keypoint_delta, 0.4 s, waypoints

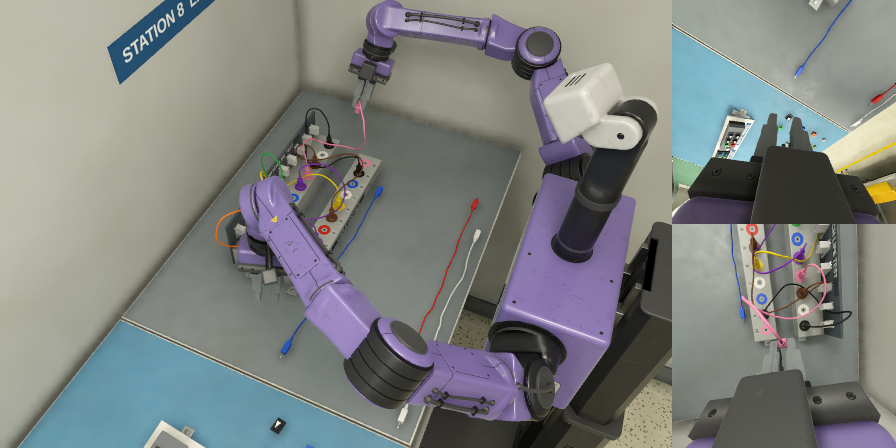R 58 935 1181, -26 94 -23, -92 -17 35, 11. L -126 917 611, -8 98 -16, 100 7 -7, 21. Base. Camera 1149, 0 76 65, 100 0 0

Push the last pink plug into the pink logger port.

R533615511473467441497478442 L500500500 B500500500
